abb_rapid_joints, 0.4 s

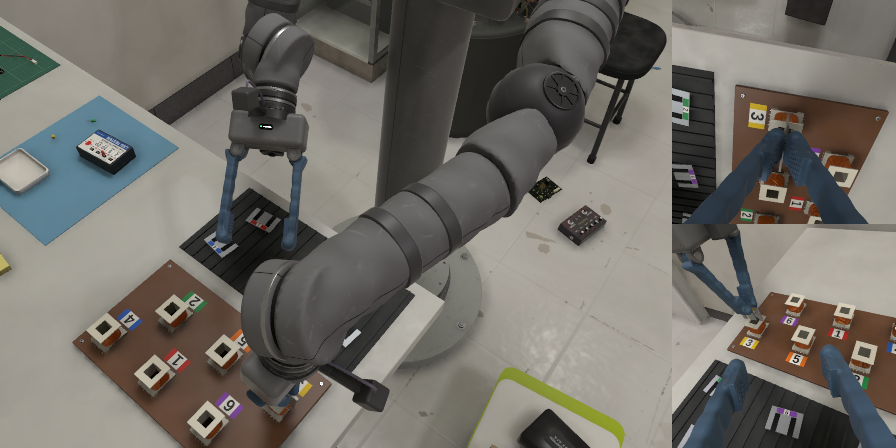R joints 19 5 -35 119 154 91 -10, 570 16 133, 77 34 -55, 41 -91 0, 70. L joints 75 10 -66 33 -140 107 69, 707 145 71, -4 -18 -98, 99 -13 -2, 1. Camera 911 340 748, -53 -31 -79, -52 86 0
T_ROB_R: MoveAbsJ [18.5,4.9,-35.1,119.3,153.8,90.8,-10.4], vmax, fine, tool0;
T_ROB_R: g_MoveTo 69.7;
T_ROB_L: MoveAbsJ [75.2,10.2,-65.7,33.4,-139.5,106.8,68.6], vmax, fine, tool0;
T_ROB_L: g_MoveTo 0.6;

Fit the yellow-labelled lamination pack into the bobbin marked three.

T_ROB_L: MoveAbsJ [75.1,9.6,-65.7,32.9,-139.6,106.4,68.9], vmax, fine, tool0;
T_ROB_L: g_MoveTo 0.0;
